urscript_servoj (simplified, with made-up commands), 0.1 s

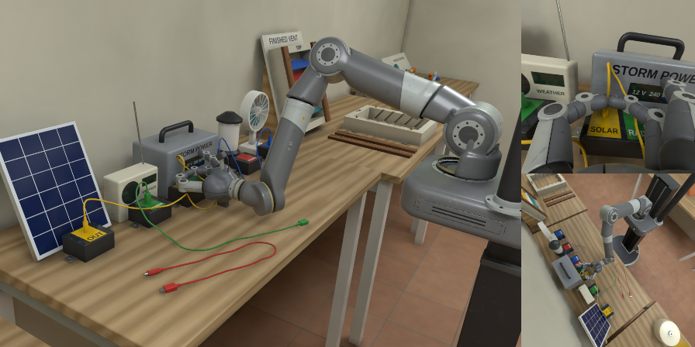R joints 0 69 26 106 41 -102 93, 769 193 82, 100 2 -4, 2 -100 8, 0, tips 0 -12 158, 30 96 176, 0 9 160, -30 96 176. Torso joints 795. Base. Camera -92 1257 646, 46 -81 -37, -85 -52 9
servoj([-0.0078, 1.2073, 0.4457, 1.8479, 0.7143, -1.7838, 1.6206])
rq_move(255)
set_thumb([0.000, -0.012, 0.158])
set_index([0.030, 0.096, 0.176])
set_middle([0.000, 0.009, 0.160])
set_ring([-0.030, 0.096, 0.176])
set_torso([0.795])
set_base([0.000, 0.000, 0.0000])

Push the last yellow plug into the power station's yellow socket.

servoj([-0.0079, 1.2005, 0.4469, 1.8532, 0.7179, -1.7739, 1.6141])
rq_move(249)
set_thumb([0.000, -0.020, 0.158])
set_index([0.030, 0.117, 0.163])
set_middle([0.000, 0.016, 0.159])
set_ring([-0.030, 0.117, 0.163])
set_base([0.000, 0.000, -0.0005])
